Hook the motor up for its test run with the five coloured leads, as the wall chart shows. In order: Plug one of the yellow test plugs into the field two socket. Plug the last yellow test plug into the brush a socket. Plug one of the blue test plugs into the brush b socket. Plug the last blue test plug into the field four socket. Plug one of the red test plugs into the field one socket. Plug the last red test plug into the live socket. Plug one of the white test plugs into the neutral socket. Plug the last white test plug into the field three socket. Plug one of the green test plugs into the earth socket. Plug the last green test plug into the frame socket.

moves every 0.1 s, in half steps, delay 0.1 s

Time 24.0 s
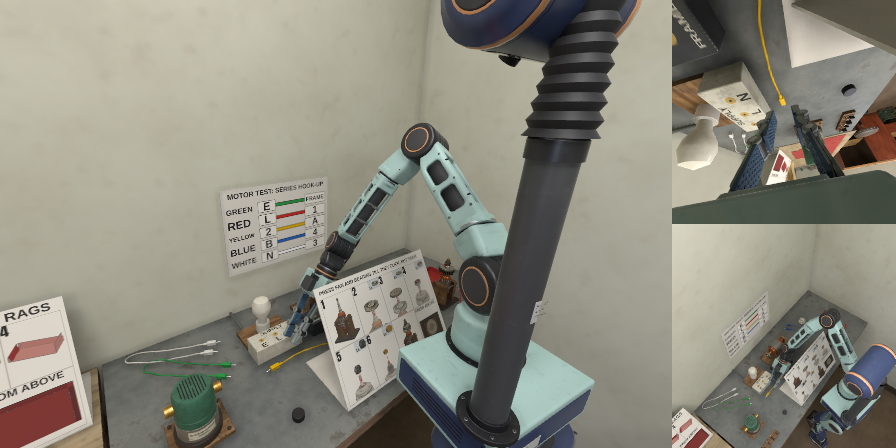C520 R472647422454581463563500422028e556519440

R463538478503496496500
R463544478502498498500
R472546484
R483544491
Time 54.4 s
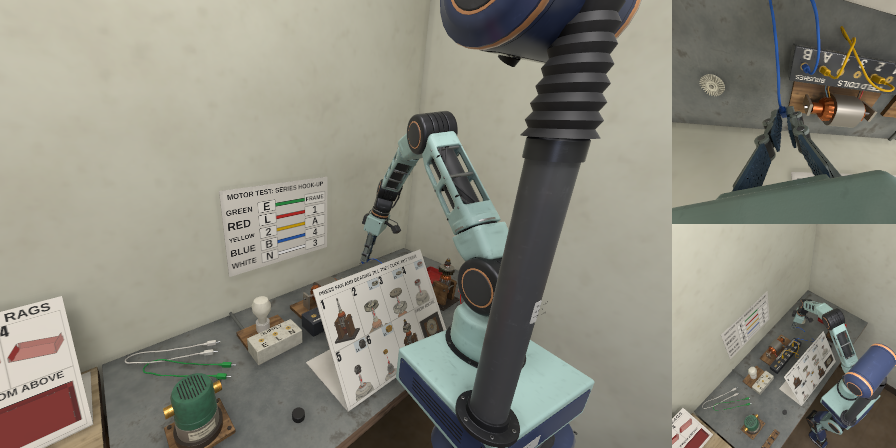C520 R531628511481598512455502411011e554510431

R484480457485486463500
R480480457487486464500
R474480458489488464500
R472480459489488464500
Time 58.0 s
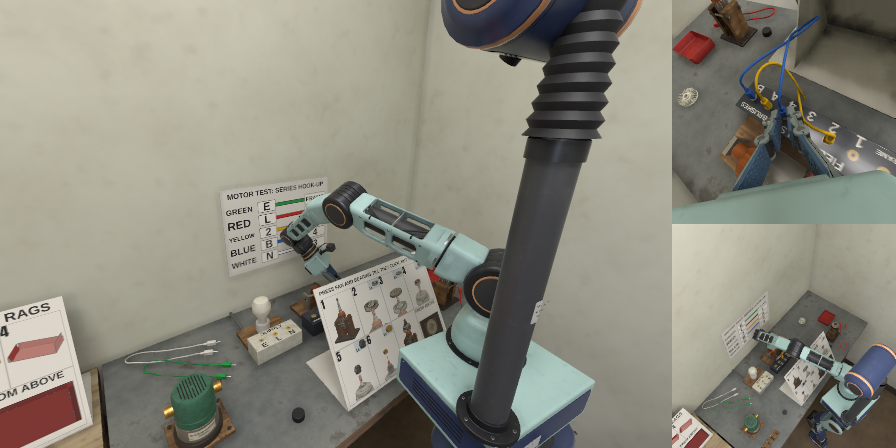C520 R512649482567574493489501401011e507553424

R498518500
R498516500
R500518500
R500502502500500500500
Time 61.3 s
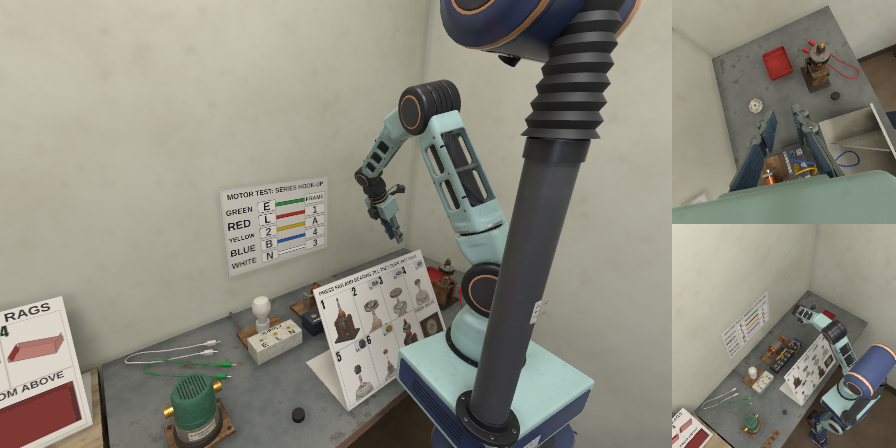C520 R561602501540586533557504418029e550495404

R604494497502484502500
R603498499502484502500
R607502501502484502500
R611508500502484502500
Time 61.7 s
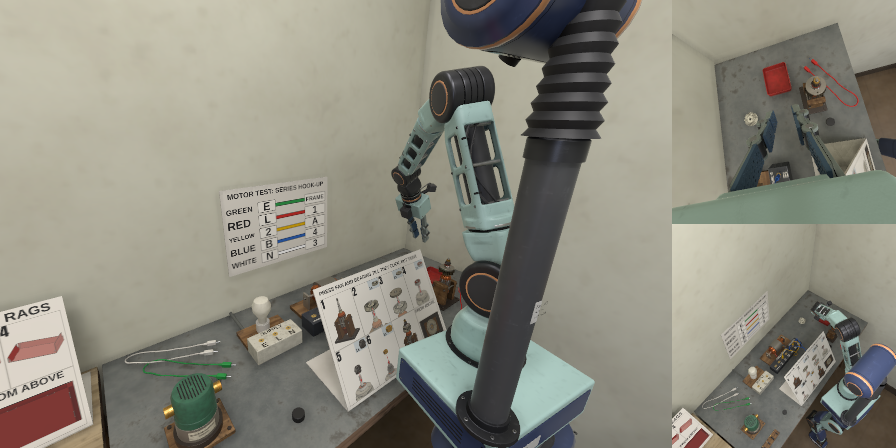C520 R584601501533586539567507426029e563491402

R610512496504484503500
R606516493506484501500
R601520488506484499500
R585522488506484499500
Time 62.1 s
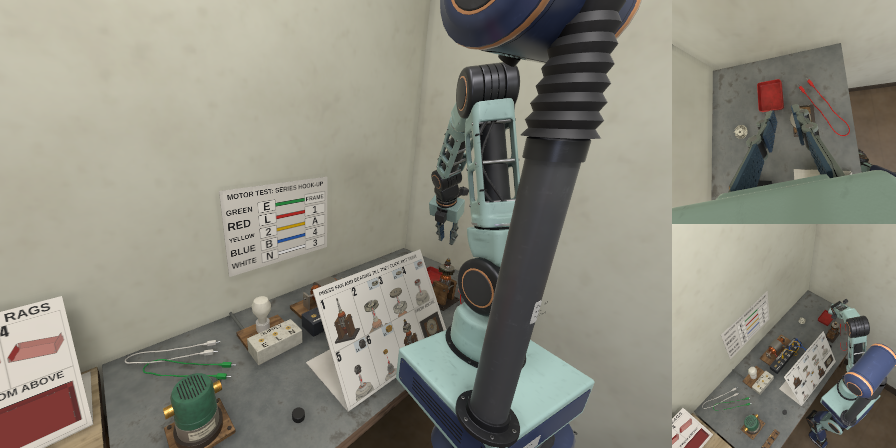C520 R606604500527586544575510434029e572490402

R570522490506486499500
R564526491507486497500
R563542495511484492500
R565562495514482488500
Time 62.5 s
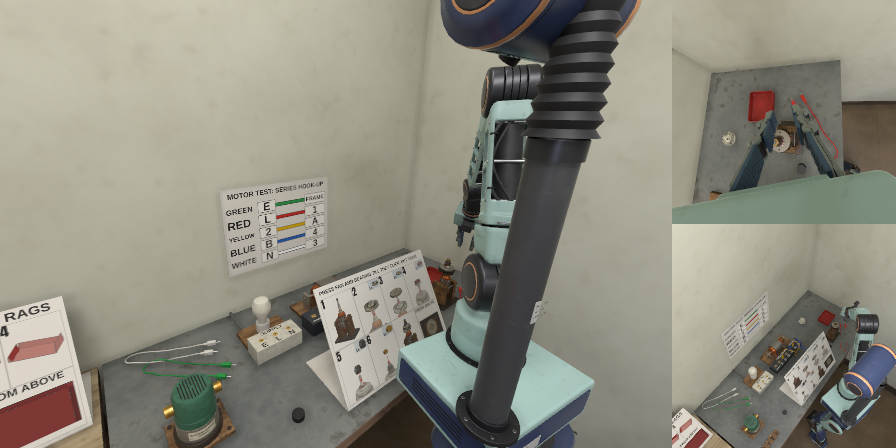C520 R622609498523583551582512444029e584490403

R555580498516480484500e578536550
R538596500517478480500
R524602503513482480500
R513600510511486481500
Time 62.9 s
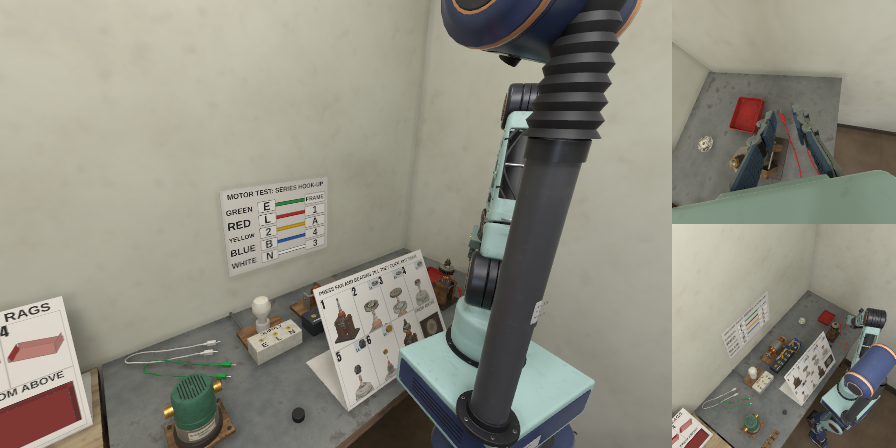C520 R635629498524572565591506460029e602502420

R510584514508490487500
R508566513503494492500
R504540511501498496500
hold
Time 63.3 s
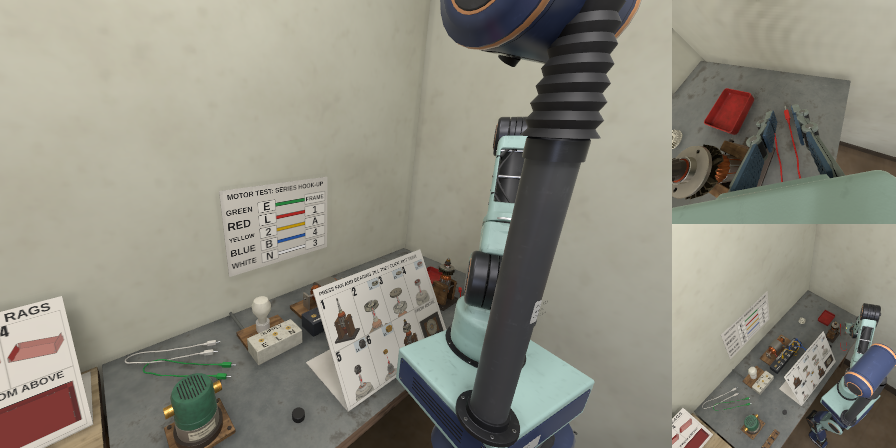C520 R637645501525567570594500466029e606515433

hold
hold
hold
R501520508
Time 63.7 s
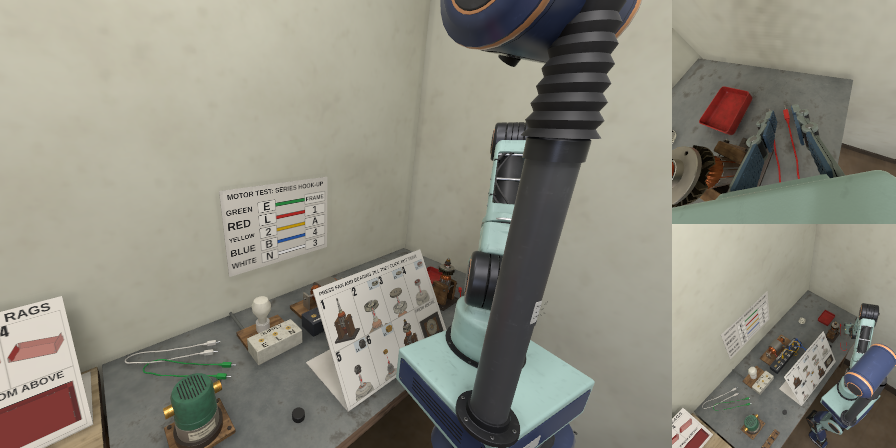C520 R637646501525567570594500466029e606515433

R504540517502500498500
R505550521
R505550521
R507544521502502500500
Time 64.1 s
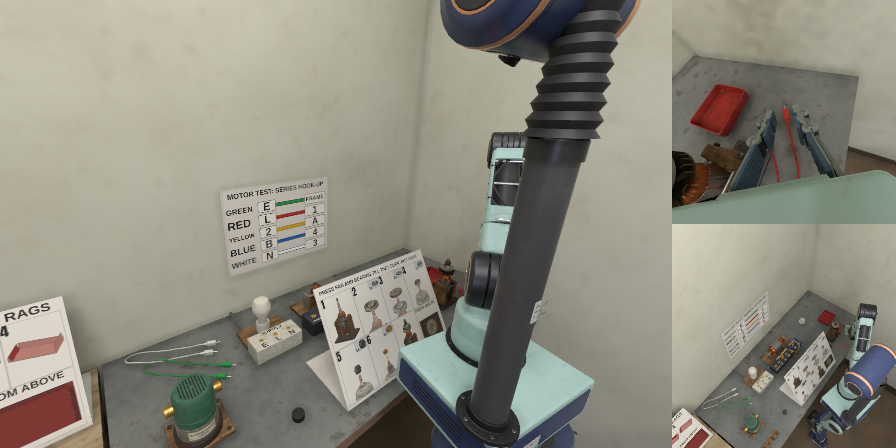C520 R638653504526566571594499466029e608522439

R507540521
R506532517500500500500
R502522512
R501512506
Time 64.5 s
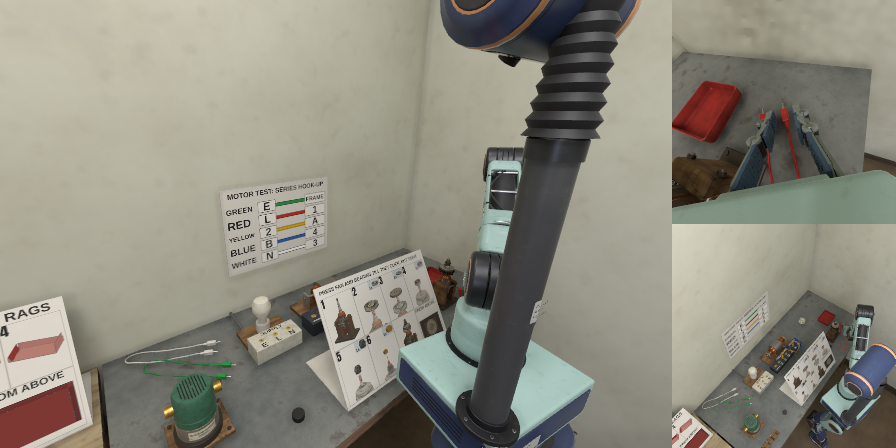C520 R639663509526566571594500466029e610532445

hold
hold
R500500500500500500471
hold
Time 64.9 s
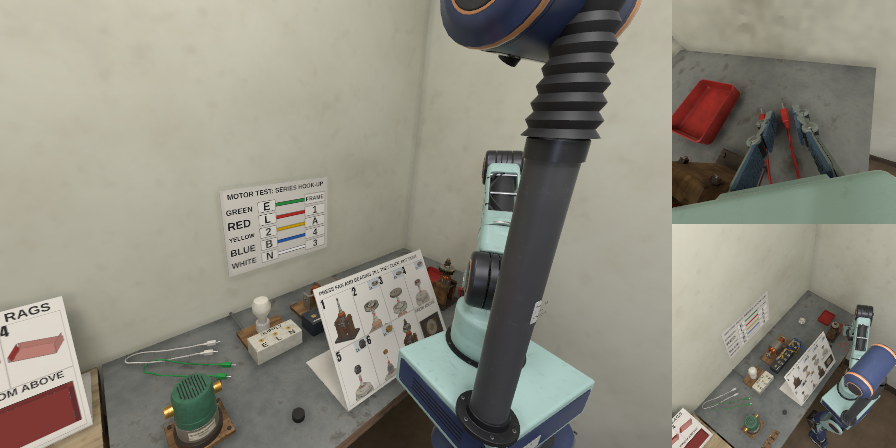C520 R639664510526565571594500466026e610532445

hold
hold
hold
hold
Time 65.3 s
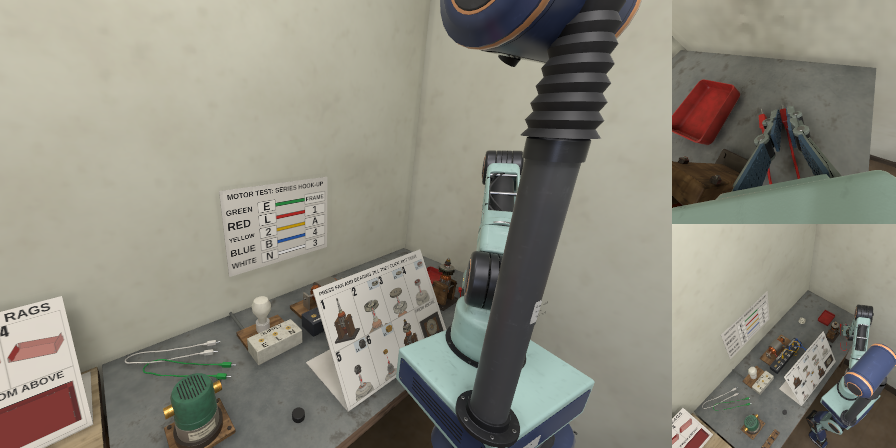C520 R639664510526565571594500466011e609532445

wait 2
R500472500
R500444500498500500500
R500418502494498497500
R500402502491496493500
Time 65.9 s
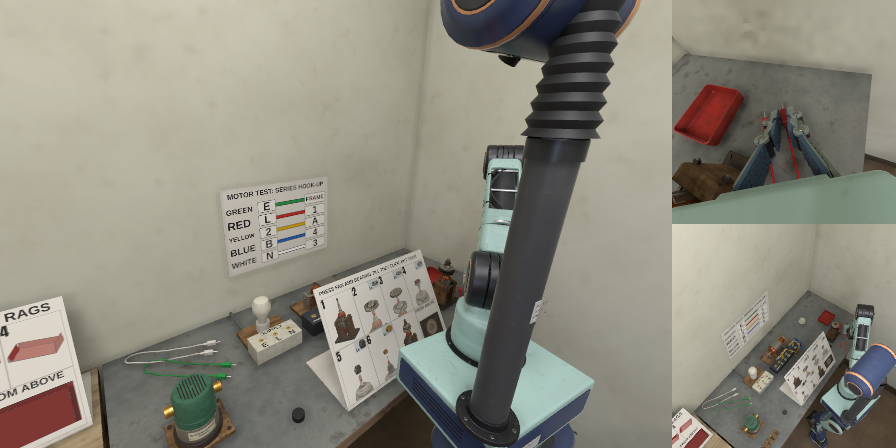C520 R639656510526566570594499466011e607522440

R499394504487494490500
R499396504483494489500
R500396502483494489500
R500390502483492489500
